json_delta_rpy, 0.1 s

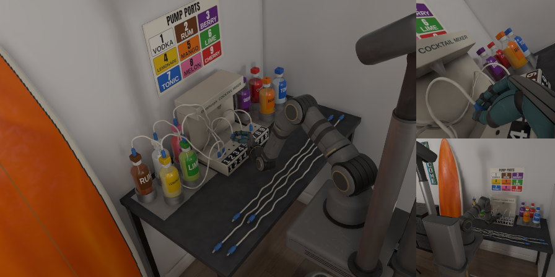R 621 -135 113, 98 20 -8, 20 -98 4, 8, tips 13 27 105, 20 46 106, 5 49 105. Base. Camera -172 797 1072, 56 -55 -62, -75 -65 -11

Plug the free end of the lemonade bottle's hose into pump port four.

{"arm": {"position": {"x": -0.3, "y": 0.6, "z": -2.3}, "grip": 0.00}}
